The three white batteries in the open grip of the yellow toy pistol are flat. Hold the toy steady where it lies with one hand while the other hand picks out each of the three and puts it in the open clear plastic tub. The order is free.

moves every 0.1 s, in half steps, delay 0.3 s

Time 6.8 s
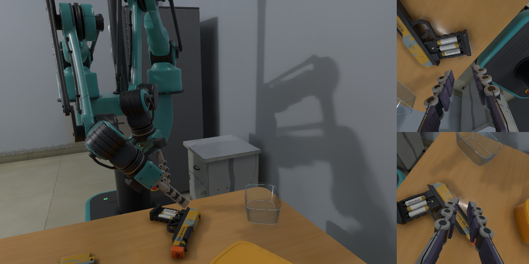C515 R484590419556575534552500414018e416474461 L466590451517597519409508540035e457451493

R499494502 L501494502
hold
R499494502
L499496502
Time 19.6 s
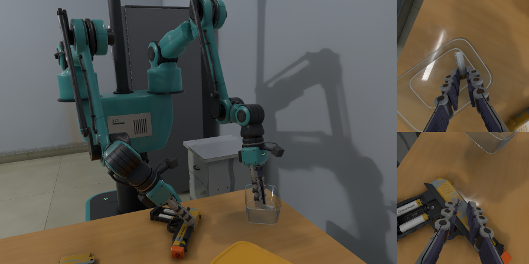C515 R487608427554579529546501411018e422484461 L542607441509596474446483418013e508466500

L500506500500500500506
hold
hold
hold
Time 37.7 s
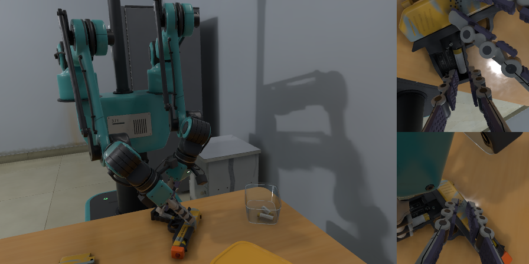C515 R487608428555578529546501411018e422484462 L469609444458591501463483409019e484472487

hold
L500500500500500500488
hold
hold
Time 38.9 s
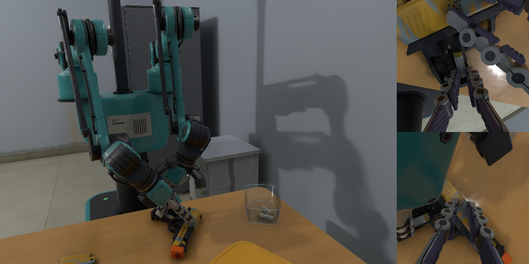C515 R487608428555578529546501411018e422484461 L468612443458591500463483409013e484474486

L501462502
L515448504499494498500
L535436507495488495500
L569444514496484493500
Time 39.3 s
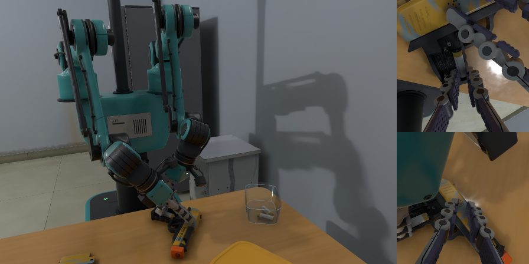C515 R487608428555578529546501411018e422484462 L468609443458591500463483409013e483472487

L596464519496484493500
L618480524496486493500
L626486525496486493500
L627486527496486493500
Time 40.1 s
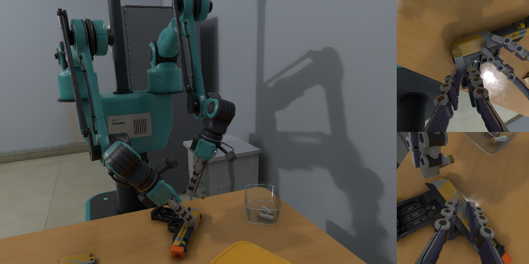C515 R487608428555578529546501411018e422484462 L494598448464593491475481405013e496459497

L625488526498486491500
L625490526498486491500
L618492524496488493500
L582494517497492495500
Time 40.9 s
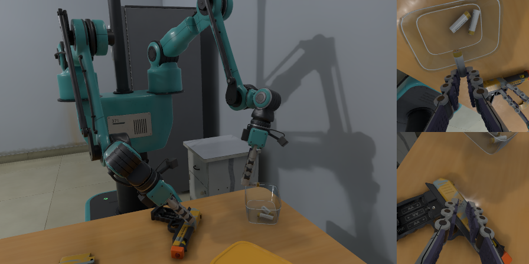C515 R487608428555578529546501411018e422484461 L535594456472594482488478403013e515458510

hold
hold
hold
L496496499
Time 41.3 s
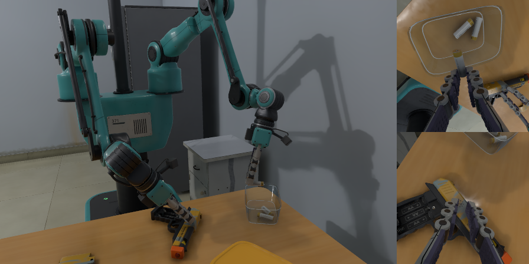C515 R487608428555578529546501411018e422484462 L537594457473595482488479403013e515458510

hold
hold
hold
hold
L515524504499496498500
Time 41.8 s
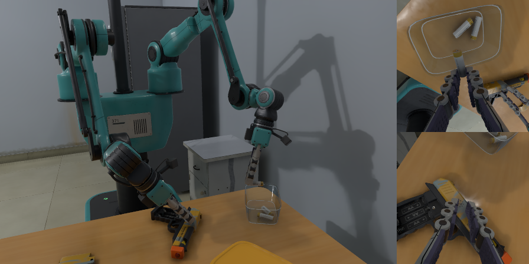C515 R487608428555578529546501411018e422484462 L537594457473595482488479403013e515458510

L530552506497492495500
L530578506497490495500
L516586502
L504574501
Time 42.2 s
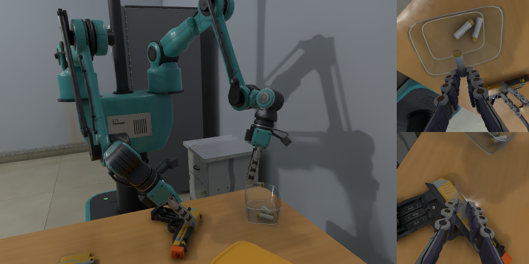C515 R487608428555578529546501411018e422484461 L538596457474595482489478403013e516459510

L500554500501498498500
L499532502
L500516500501500498510
L500506500500500500506
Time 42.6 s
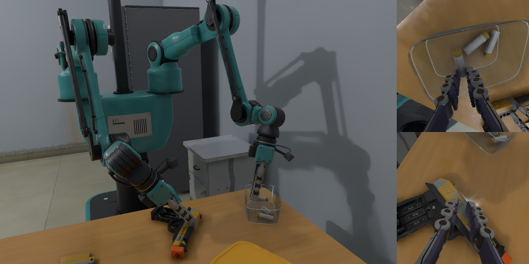C515 R487608428555578529546501411018e422484462 L541610457476595480492477403013e520470508

hold
hold
hold
hold
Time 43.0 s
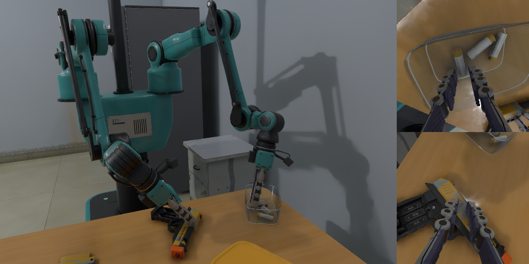C515 R487608428555578529546501411018e422484461 L541613457477595480492477403021e520475507

R500492500 L498468499
R500470500498500499540 L498440499
R496444499500500500540 L498414501
R490422499501500498540 L499406504
R481410495500500500532 L502402507
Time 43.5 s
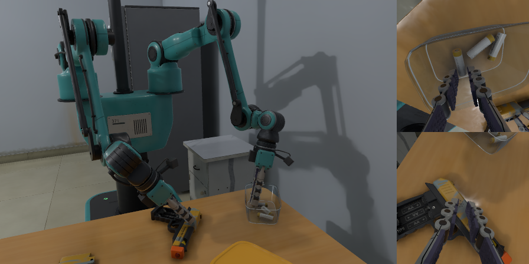C515 R487608428555579529546501411018e422484462 L541613457476595480493477403019e520474507

R474404489 L508400508
R471402486 L514394516
R469400484 L521390522500500500531
R467400483 L526388525
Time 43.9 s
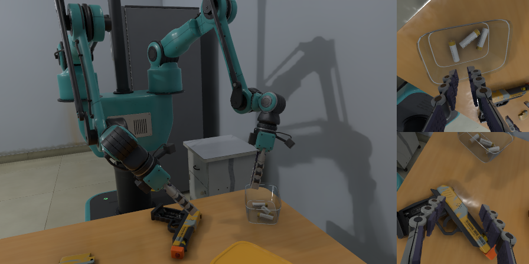C515 R486596427555579529546501411071e421474463 L541596458477595480493478403019e518461511

R469404486 L526394525
R478432490 L518422519
hold
R496488499
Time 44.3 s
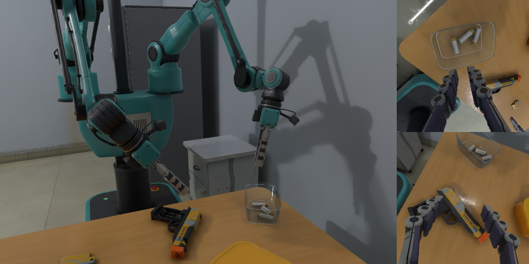C515 R481579424554579529546501411070e416460466 L545578461476595480493478403025e514447518

hold
hold
hold
hold
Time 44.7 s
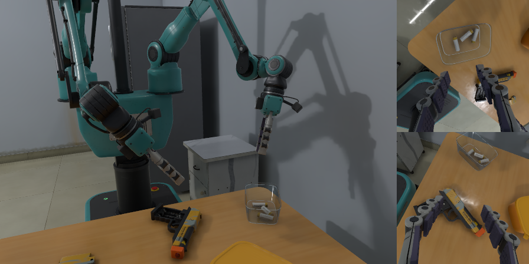C515 R479573423555579529546501411070e413454467 L547571463476595480493478403050e512440522

hold
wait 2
R496498499
hold
hold
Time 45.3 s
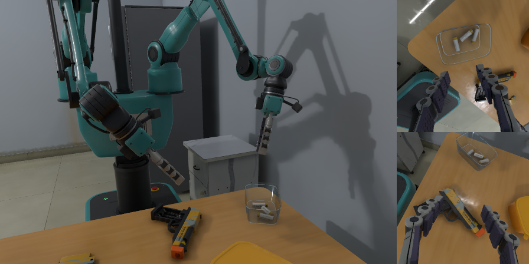C515 R479573423555579529546501411070e413454467 L547571463476595480493478403050e512440522

hold
hold
hold
hold
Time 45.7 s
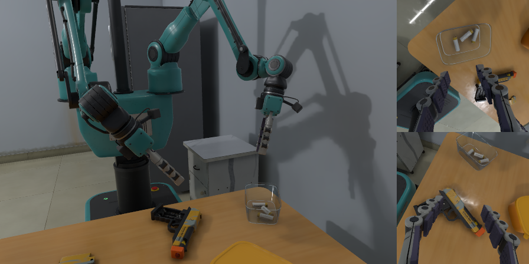C515 R478573423555579529546501411070e413454467 L547571463476595480493478403050e512440522

hold
hold
hold
hold
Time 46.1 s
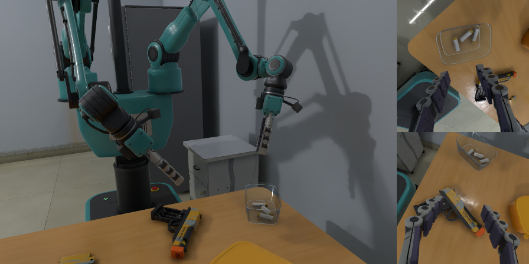C515 R478573423555579529546501411070e413454467 L547571463476595480493478403050e512440522

hold
hold
hold
hold
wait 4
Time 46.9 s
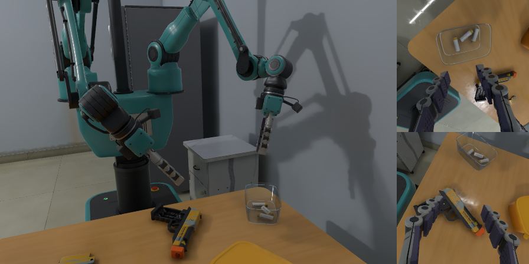C515 R478573423555579529546501411070e413454467 L547571463476595480493478403050e512440522

done
